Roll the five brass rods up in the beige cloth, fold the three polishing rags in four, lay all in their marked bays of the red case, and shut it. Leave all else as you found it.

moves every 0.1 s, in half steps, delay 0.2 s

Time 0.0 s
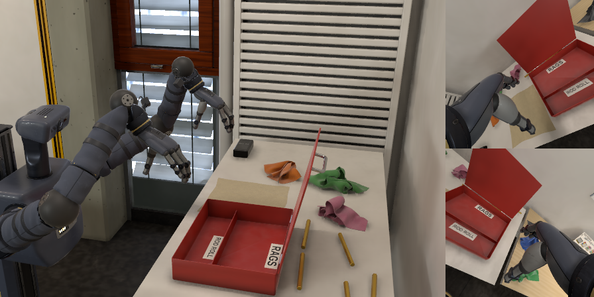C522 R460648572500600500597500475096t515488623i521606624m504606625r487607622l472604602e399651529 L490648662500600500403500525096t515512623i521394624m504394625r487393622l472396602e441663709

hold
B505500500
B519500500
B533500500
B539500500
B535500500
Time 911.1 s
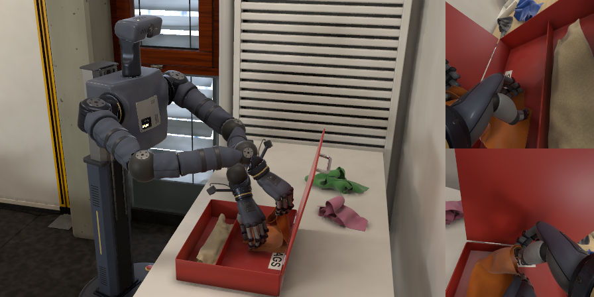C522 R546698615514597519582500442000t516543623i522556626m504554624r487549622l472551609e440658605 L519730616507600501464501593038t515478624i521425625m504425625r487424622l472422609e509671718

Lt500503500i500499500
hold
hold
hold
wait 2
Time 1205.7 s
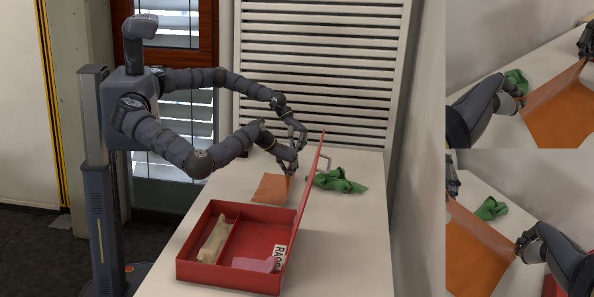C522 R558701690510597520599491493000t515545623i521556626m504552624r487548622l472550609e480662618 L574702746489592463411508545000t515458624i522448626m504448626r487453622l473451609e496646824

R471514505499504487500 L474514510493494488500
R471516505499504487500 L471516510494494490500e479492528
R471518505499502487500 L471516510494494490500
R472520504499502487500 L471516510493494488500
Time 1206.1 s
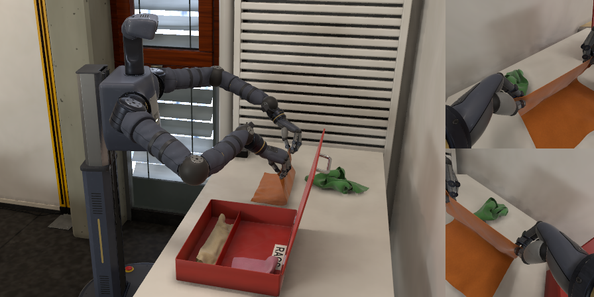C522 R552703692520596519598481491000t515545623i521556626m504552624r487548622l472550609e476667615 L569704748499591459411517541000t515458624i522448626m504448626r487453622l473451609e491646831

R473520506499504487500e486518496 L470520508493496488500
R473520506498504485500 L470520508491496489500
R475522505498504485500 L472520507491494489500
R475524505499504487500 L473522509493494488500
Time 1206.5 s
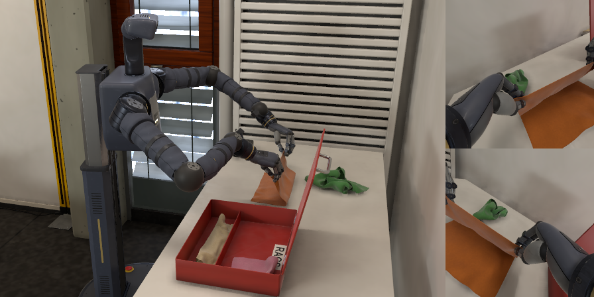C522 R547707693531593519595471489000t515545623i521556626m504552624r487548622l472550609e472671614 L563708749508589455411527537000t515458624i522448626m504448626r487453622l473451609e486649837

R475522505498502485500 L474522508492494486500
R475524505498502485500 L476522507492494486500
R478526506500504484500 L477524508492494486500
R480526505499504482500 L479526507492494486500
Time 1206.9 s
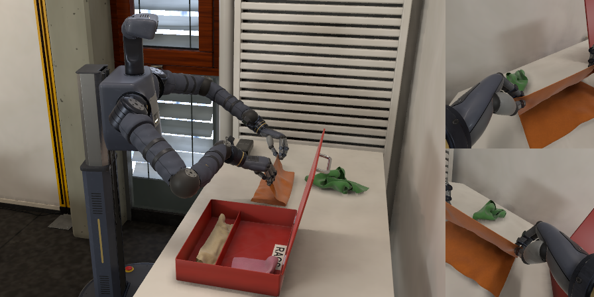C522 R542712695542589516591460487000t515545623i521556626m504552624r487548622l472550609e468677614 L558713750518585450413537531000t515458624i522448626m504448626r487453622l473451609e477663841

R480526505500504484500 L479528507492494486500
R480526505500504484500 L481526506492494486500
R480528505498502485500e486522508 L482526505493494488500
R481528504499502487500e488520507 L481528504493494488500
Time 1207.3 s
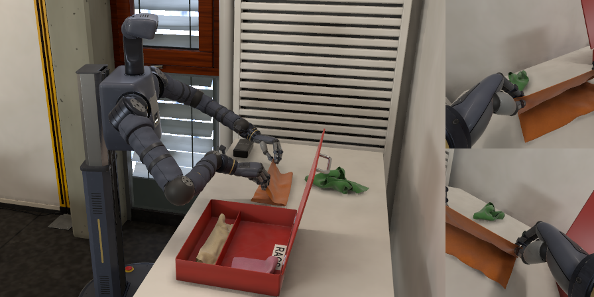C522 R537717696553584515585449485000t516545623i521556626m504552624r487548622l472550609e464684616 L554718752529579447416548525000t515458624i522448626m504448626r487453622l473451609e466678842

R483526503499504487500e486522508 L484528504493494488500
R485522502499502489500 L486524503495496491500
R489516501500502493500 L490516503496498493500
R496510500 L497508502498498497500
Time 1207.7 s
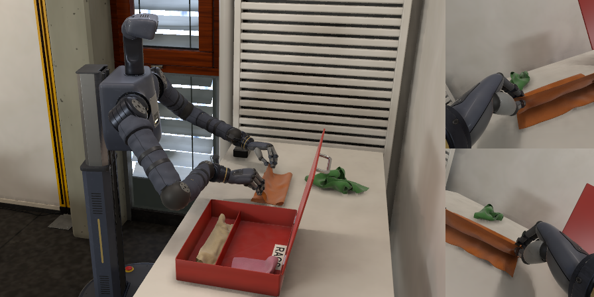C522 R534723697562577513578440483000t516545623i521556626m504552624r487548622l472550609e461689618 L550724753539573444419556518000t515458624i522448626m504448626r487453622l473451609e454692839

R500504500499500498500
R502500499
hold
hold
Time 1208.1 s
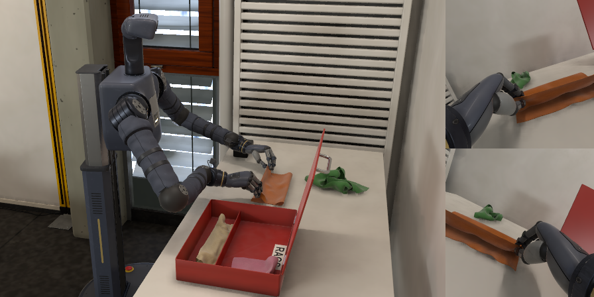C522 R532725697565575512576437483000t516545623i521556626m504552624r487548622l472550609e460691619 L549726753542571444421559516000t515458624i522448626m504448626r487453622l473451609e450696836

hold
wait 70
R503492498500500504500 L504492500501502502500
R510484497500500509500 L510482497503504505500
R518474495501498511500 L518474495506504510500
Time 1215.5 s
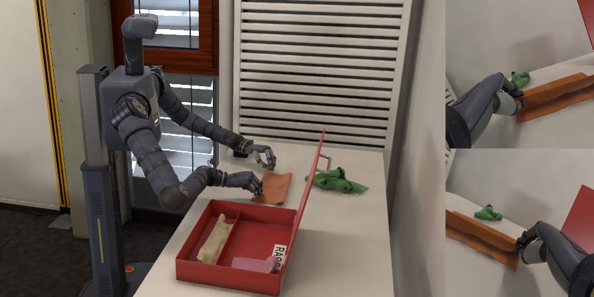C522 R532725697565575512576437483000t516545623i521556626m504552624r487548622l472550609e460691619 L549726753542571444421559516000t515458624i522448626m504448626r487453622l473451609e450696836

R522468494502496515500 L524468493508506514500
R524466493500496516500 L527464494508506514500
R524468493500496516500 L527466494508506514500
R524468493501496518500e525462491 L527468494508508514500
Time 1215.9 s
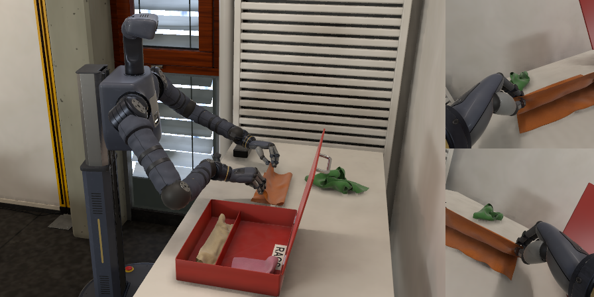C522 R536720696558580514581444483000t515545623i521556626m504552624r487548622l472550609e462687617 L552721752535576445418553521000t515458624i522448626m504448626r487453622l473451609e461686840

R527468494501496518500 L527468494509508516500
R528468493501496518500 L528468493509506516500
R530470492501496518500 L530470492509506516500e560404484
R530470492501496518500 L531470489507508517500
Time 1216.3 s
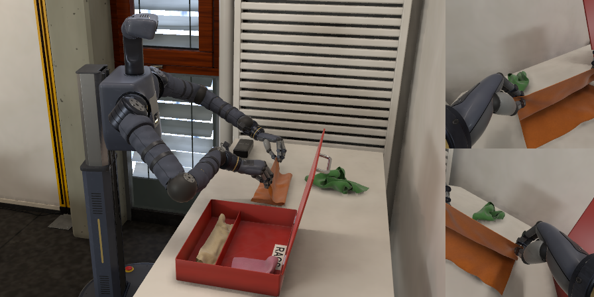C522 R541714695547587516588455486000t516545623i521556626m504552624r487548622l472550609e467680615 L558714750523583449414542528000t515458624i522448626m504448626r487453622l473451609e474669841

R529472490501496518500 L532470491508508514500
R524478493501496513500 L526478492507506512500
R519486496500498509500 L521484497506504510500
R516488496500498509500 L518488499507502508500e523444468
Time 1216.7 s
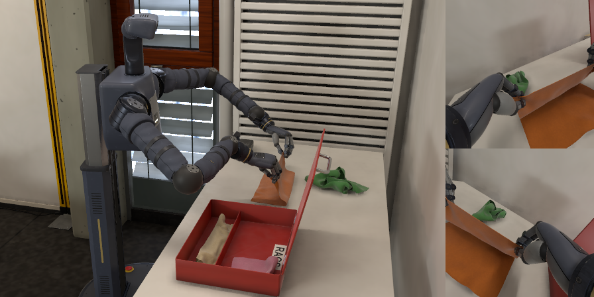C522 R547708693534593518594468488000t515545623i521556626m504552624r487548622l472550609e472672614 L564709749511587453412530535000t515458624i522448626m504448626r487453622l473451609e487647836

R518488495500498509500 L521488497506502506500e515482478
R524488493501498511500 L527490494505504509500e513516483
R530486492500498512500 L534486492506504510500e513530483
R533488490500498512500 L536492491504504511500e517530477
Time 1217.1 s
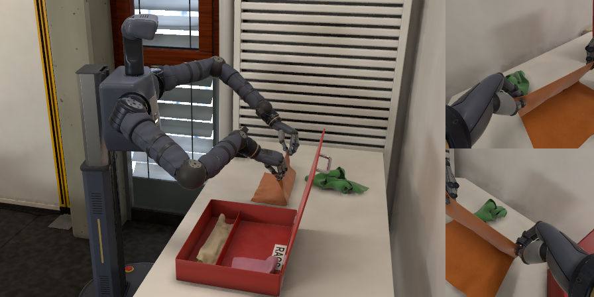C522 R551705692526595519596475490000t516545623i521556626m504552624r487548622l472550609e474669615 L569706748505590456411523539000t515457624i522447626m504448626r487453622l473451609e493635829

R532492491501498511500 L536492491503504510500
R526494492500498509500 L530494492504504507500
R518496495 L522496494
R510496497 L511496499501500502500
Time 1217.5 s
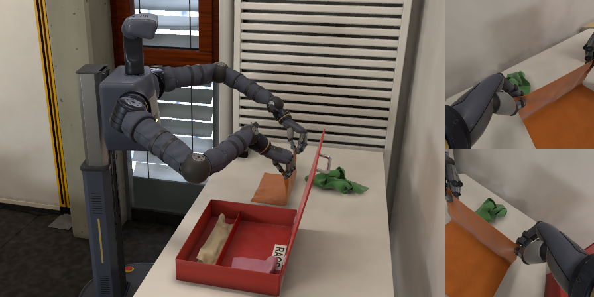C522 R558703691518596520598484491000t516545622i521556626m504552624r487548622l472550609e478665617 L576703746496591460411515542000t515457624i522447626m504448626r487453622l473451609e497641823

R502498499500500500500
hold
hold
hold
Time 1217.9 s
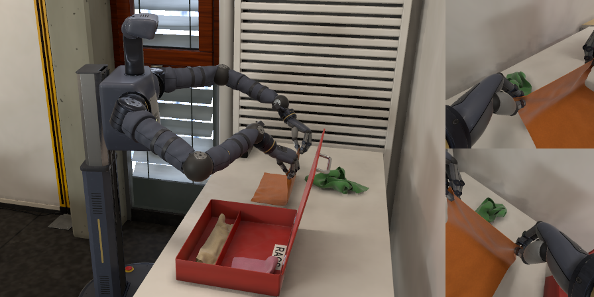C522 R560702690515597520599486492000t516545622i521556626m504552624r487548622l472550609e479664618 L579703745493592461411512543000t515457624i522447626m504448626r487453622l473451609e498642820

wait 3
L500500500
hold
R496500500 L497502502
R488502502499500498500 L490502503499500498500
R480506505500500496500 L484504504498498497500
R473508506500502496500e490506490 L481506506497498495500
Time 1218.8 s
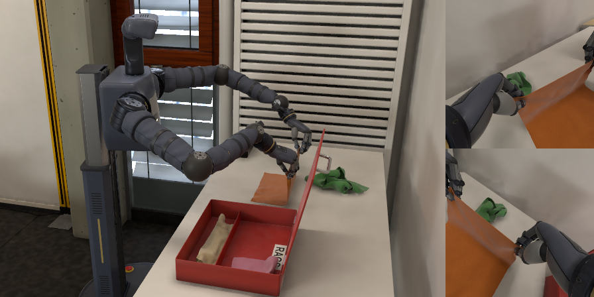C522 R560702690515597520599486492000t516545622i521556626m504552624r487548622l472550609e479664618 L579703745494592461411512543000t515457624i522447626m504448626r487453622l473451609e498642821

R471508505500502493500e490506490 L477508508498498492500
R472510507499502489500 L474512508497496490500
R473516506499502487500 L474514508494494490500
R473516506499502487500 L473514506492496491500
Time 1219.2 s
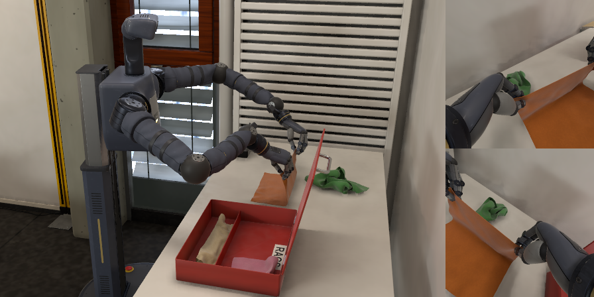C522 R555704692520596519598482491000t516545622i521556626m504552624r487548622l472550609e477665616 L575705746498591459411517542000t515457624i522447626m504448626r487453622l473451609e496641825

R475516505500502488500 L470516501493498492500e486514524
R480514505500502491500e490512499 L477516504495496491500e472560536
R482512505500502491500e490514499 L484514509495496491500e469568534
R481514506500502488500 L483514510495496491500e467562531
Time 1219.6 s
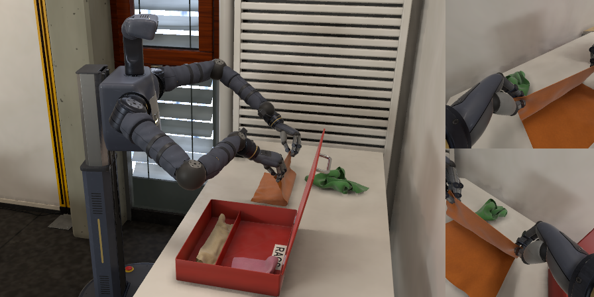C522 R549707693529594518596472489000t516545623i521556626m504552624r487548622l472550609e473670615 L569708747506589455411525538000t515457624i522447626m504448626r487453622l473451609e493639829

R477520504499504487500 L478518506494494490500e464572525
R477522504498504485500 L478520506493494488500e458576524
R478522506498504485500 L479522507494494485500e455576519
R478522506499502487500 L479524507494494485500
